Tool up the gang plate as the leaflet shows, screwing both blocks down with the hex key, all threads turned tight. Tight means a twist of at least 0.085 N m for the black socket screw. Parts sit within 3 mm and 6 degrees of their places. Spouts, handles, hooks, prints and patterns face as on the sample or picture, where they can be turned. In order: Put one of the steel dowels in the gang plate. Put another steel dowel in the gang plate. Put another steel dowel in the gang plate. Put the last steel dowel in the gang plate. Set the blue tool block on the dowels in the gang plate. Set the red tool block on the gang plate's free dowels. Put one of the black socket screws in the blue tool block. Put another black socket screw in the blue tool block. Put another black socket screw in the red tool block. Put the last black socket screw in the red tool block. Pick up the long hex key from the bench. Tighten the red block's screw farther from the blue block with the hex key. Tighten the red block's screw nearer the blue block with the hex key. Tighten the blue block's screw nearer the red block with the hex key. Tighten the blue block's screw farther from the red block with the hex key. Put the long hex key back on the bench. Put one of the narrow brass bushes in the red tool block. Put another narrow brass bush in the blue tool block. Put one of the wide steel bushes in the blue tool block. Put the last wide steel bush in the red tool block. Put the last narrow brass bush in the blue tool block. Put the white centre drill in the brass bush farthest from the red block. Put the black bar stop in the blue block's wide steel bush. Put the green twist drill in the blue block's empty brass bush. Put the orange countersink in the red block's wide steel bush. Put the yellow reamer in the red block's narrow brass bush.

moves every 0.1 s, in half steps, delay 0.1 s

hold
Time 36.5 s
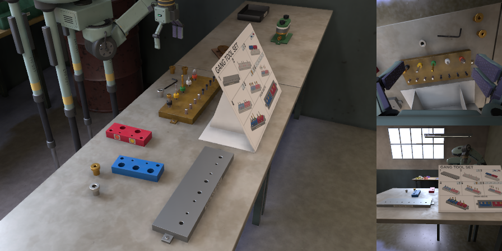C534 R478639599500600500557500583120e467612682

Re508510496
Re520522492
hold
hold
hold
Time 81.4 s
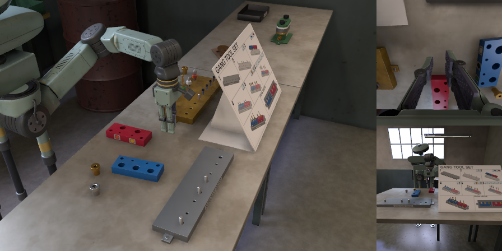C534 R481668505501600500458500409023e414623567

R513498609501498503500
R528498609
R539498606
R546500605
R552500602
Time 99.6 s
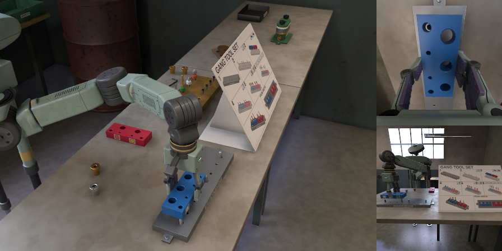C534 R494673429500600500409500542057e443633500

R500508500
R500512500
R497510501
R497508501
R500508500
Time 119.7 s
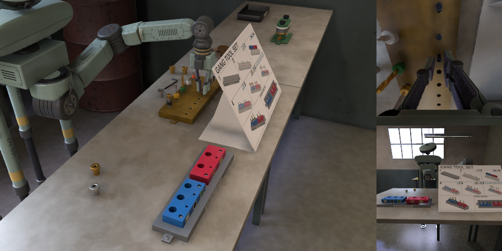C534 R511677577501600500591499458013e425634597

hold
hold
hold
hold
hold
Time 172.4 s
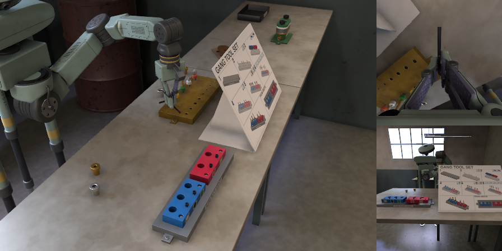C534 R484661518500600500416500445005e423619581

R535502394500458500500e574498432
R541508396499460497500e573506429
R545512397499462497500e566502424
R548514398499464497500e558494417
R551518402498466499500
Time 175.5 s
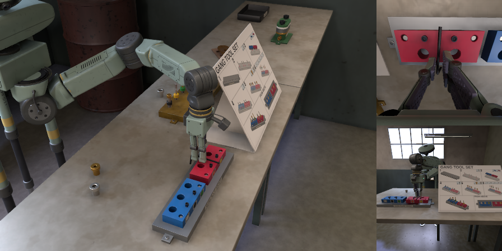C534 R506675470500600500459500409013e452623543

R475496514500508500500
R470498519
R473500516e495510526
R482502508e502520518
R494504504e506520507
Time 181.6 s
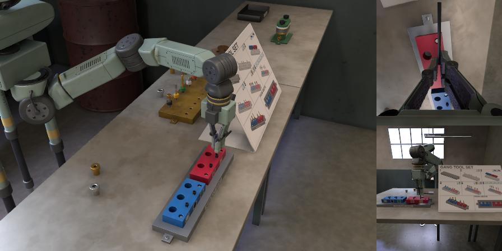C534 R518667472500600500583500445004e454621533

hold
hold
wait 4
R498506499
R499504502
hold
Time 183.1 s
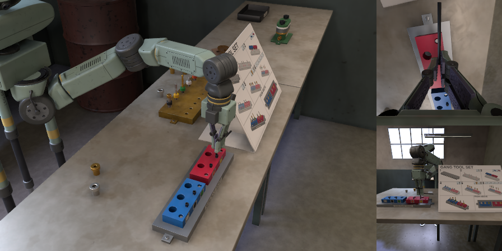C534 R518667472500600500583500445004e454621533

R498504499
hold
R497506501
hold
R500506500
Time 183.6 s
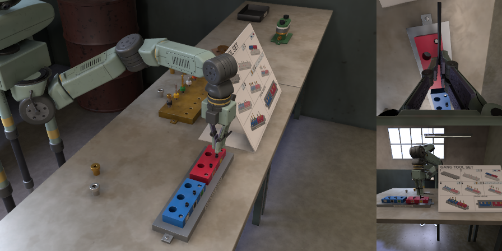C534 R519668472501600500584499445004e454621534

R500504500
hold
R500506500500500500500
hold
R498504499
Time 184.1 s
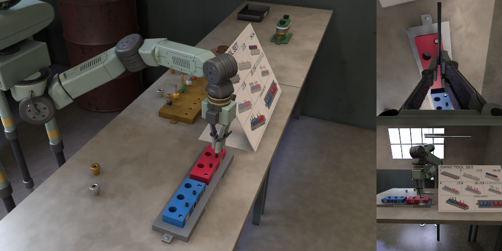C534 R519668472501600500584499445004e454621534

hold
R499506502
hold
R502504501
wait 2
R502506501
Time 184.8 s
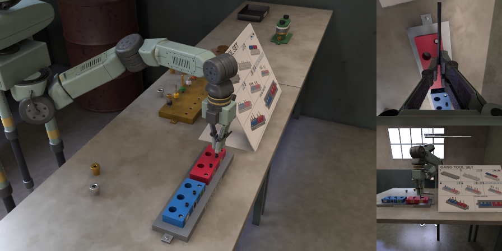C534 R519668472500600500583500445004e454621534

R503506499
R501506496
hold
R501504498
R499504497
R497504497
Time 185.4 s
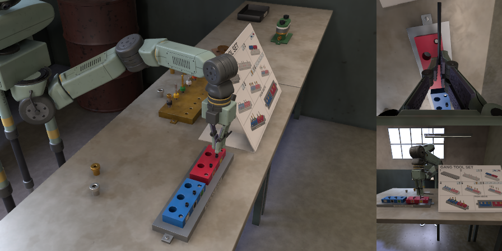C534 R519668472500600500584500445004e454621533

hold
R496506499
R496504500
hold
R497504501
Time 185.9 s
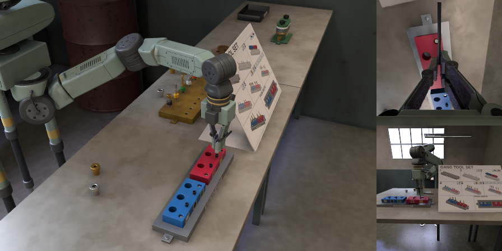C534 R518668472502600500584499445004e454621534

R497504503
R499506504
hold
R500504504
R502504505
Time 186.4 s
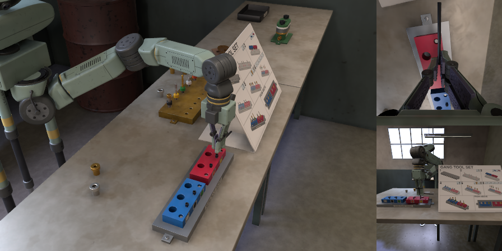C534 R519668472501600499583498445004e454621534

R503506503
R505506504
R506506502
R507506503
R506506500
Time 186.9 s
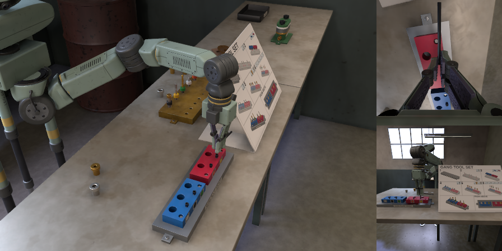C534 R519668472500600499583500445004e454621533

R506506500
R504506500
R503504499
hold
R500506500
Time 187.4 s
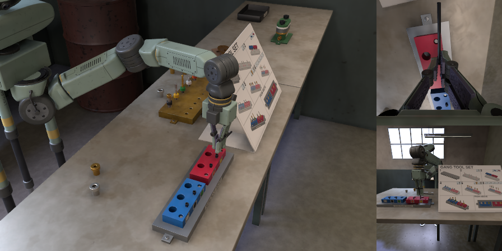C534 R519668472500600500584500445004e454621533

R498506499
R498504499
R497504501
hold
R499506497
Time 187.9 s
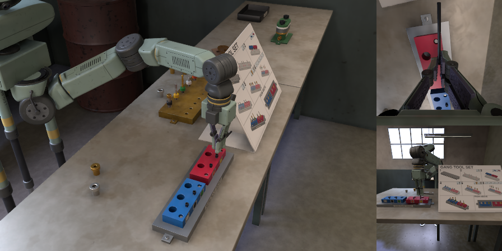C534 R519668472501600500584499445004e454621534

R497504497
R494504498
R493506497
R493506495
R500500500500500500500
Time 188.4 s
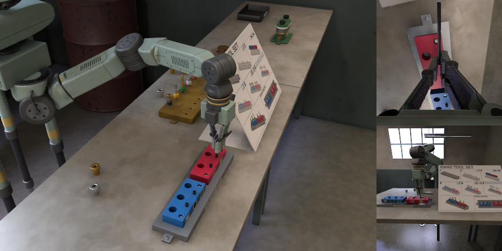C534 R518668472502600500584498445004e454620534

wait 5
R500502500
R500504500
hold
hold
R498504499
R496506500
hold
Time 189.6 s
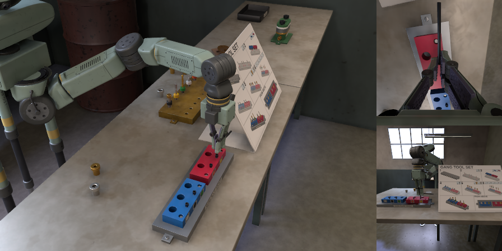C534 R518668472503600500584498445004e453620535

hold
R497502501500500504500
R500500500502502507500
R500498500502512505500
R500500500501520503500
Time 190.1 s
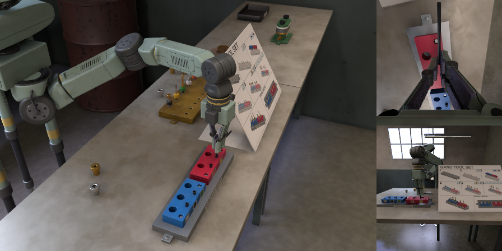C534 R519668472501600500584499445004e454621534

R500504500500514500500
R500508500500506500500
hold
hold
R500504500
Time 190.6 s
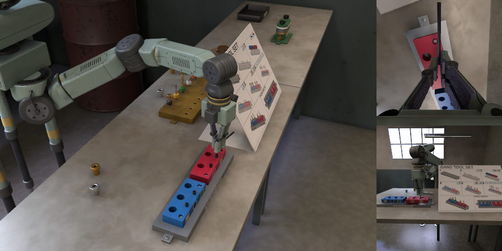C534 R519668472501600500578500437004e454621534

R500500500499496502500
R499500502499478502500
R497500501500462500500
R498502499502472501500
R500506500502490501500
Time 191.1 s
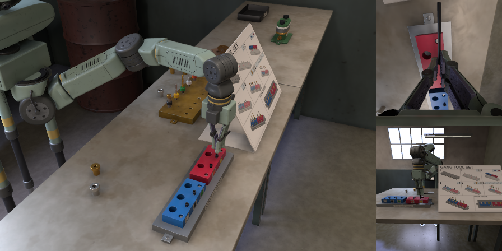C534 R518668472500600500587500452004e454621534

hold
hold
R500502500
R500500500500504500500
R500500500500532500500
R502500501500556500500
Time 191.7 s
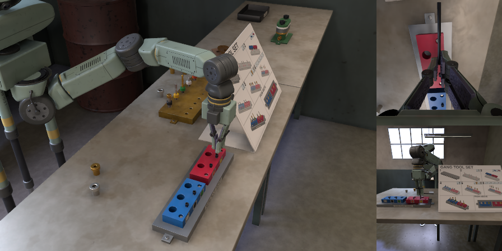C534 R519668472500600500587500450004e454620533

R502504501499544502500
R500506500
R500508500
R500508500502500501500
hold
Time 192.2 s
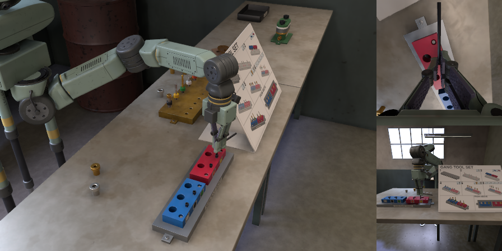C534 R519668472500600500571500430004e454622533

hold
R500504500
R500500500500496500500
R500498500500478500500
R498498499500458500500
R498500499500448500500
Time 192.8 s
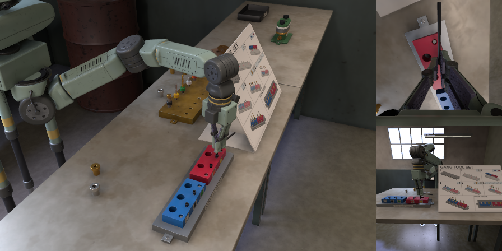C534 R519667472500600500581500442004e454621533

R498502499500452500500
R500504500500470500500
R500506500
R500506500
R500506500500500500500
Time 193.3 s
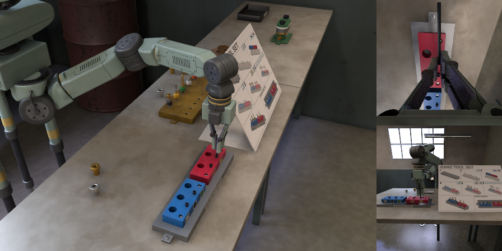C534 R519668472500600500592500462004e454620533

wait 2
R500502500
R500500500500506500500
R500500500500528500500
R500500500500552500500
R502500501500562500500
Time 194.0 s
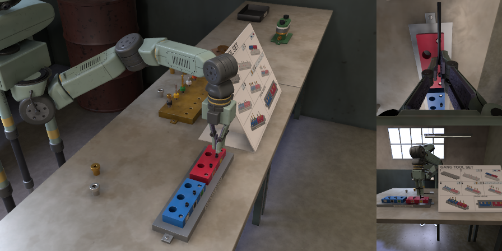C534 R519668472500600500587500450004e454620533

R503500499502560501500
R500504500501538503500
R500508500500516500500
hold
hold
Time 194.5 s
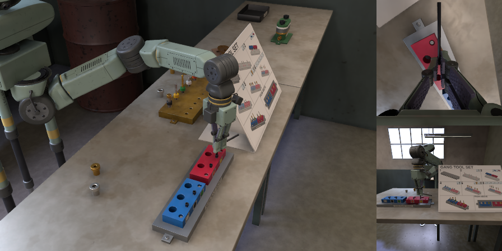C534 R519668472500600500564500423004e455622533

R500504500
R500500500501492503500
R500500500502466501500
R500500500500438500500
R497500501500424500500
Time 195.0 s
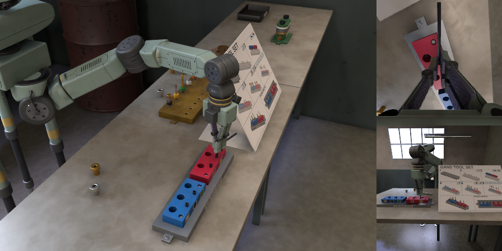C534 R519668472500600501575501434004e454622533

R497500501500426500500
R498502499500454500500
R500506500
R500506500500498500500
hold
